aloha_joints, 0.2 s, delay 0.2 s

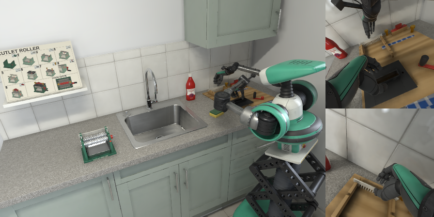R joints 95 47 -74 62 71 -53 38, 741 -327 1000, 20 26 -95, 95 -28 13, 21, tips 15 29 125, 21 65 125, 4 65 126, -12 66 122, -28 68 109. L joints 104 -1 -88 86 62 -67 84, 471 -242 988, -9 -30 -95, -96 27 0, 45, tips 15 -17 124, 21 -76 125, 4 -77 126, -12 -77 122, -27 -79 109. Torso joints 213. Base. Camera -376 1288 1805, 66 -58 -47, -68 -73 -7
[1.809, -0.025, -1.527, 1.495, 1.082, -1.170, 1.459, 0.47, 0.015, -0.017, 0.124, 0.021, -0.076, 0.125, 0.004, -0.077, 0.126, -0.012, -0.077, 0.122, -0.027, -0.079, 0.109, 1.652, 0.812, -1.299, 1.083, 1.235, -0.926, 0.669, 0.22, 0.015, 0.029, 0.125, 0.021, 0.065, 0.125, 0.004, 0.065, 0.126, -0.012, 0.066, 0.122, -0.028, 0.068, 0.109, 0.213, 0.000, 0.000, 0.000]

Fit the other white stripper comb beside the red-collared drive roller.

[1.779, -0.028, -1.579, 1.499, 1.045, -1.127, 1.483, 0.32, 0.015, -0.023, 0.124, 0.021, -0.068, 0.125, 0.004, -0.068, 0.126, -0.012, -0.069, 0.122, -0.027, -0.072, 0.109, 1.595, 0.831, -1.305, 1.112, 1.205, -0.865, 0.706, 0.06, 0.015, 0.035, 0.124, 0.021, 0.057, 0.125, 0.004, 0.055, 0.126, -0.012, 0.058, 0.122, -0.028, 0.060, 0.109, 0.212, 0.000, 0.000, 0.000]
